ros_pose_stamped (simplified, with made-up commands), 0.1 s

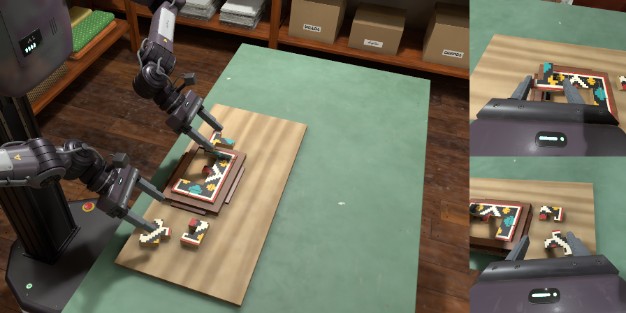R 470 -176 888, 71 16 -68, 21 -98 0, 77. L 511 83 907, 77 2 -64, 3 -100 0, 64. Base. Camera 830 -714 1668, -22 68 -70, 95 32 2
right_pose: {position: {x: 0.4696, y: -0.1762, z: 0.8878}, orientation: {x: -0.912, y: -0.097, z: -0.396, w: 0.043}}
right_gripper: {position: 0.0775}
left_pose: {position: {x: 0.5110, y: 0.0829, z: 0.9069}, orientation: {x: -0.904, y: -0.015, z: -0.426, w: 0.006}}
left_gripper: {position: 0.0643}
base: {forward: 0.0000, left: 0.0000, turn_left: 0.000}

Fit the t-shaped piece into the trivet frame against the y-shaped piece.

right_pose: {position: {x: 0.4657, y: -0.1974, z: 0.8855}, orientation: {x: -0.911, y: -0.120, z: -0.391, w: 0.049}}
left_pose: {position: {x: 0.4806, y: 0.0608, z: 0.9033}, orientation: {x: -0.905, y: -0.002, z: -0.426, w: 0.000}}
left_gripper: {position: 0.0584}
base: {forward: 0.0000, left: 0.0000, turn_left: 0.001}
